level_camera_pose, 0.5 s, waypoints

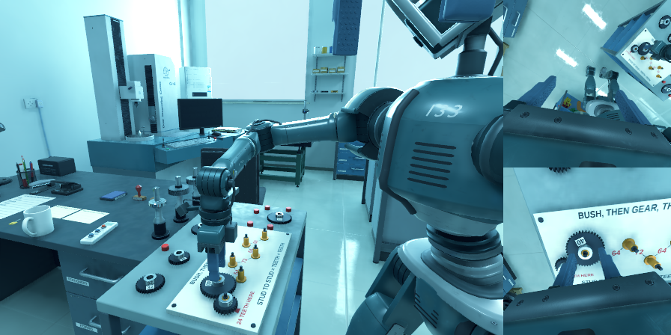R -78 384 542, 0 100 0, 17 0 98, 42. L 92 -46 203, 0 100 0, -15 0 99, 110. Base. Camera 445, 0 26 97, 100 0 0
R480596386500600500517500598042 L523488301500600500485500599110 B500500500

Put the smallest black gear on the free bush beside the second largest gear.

R474592431500600500534500594043
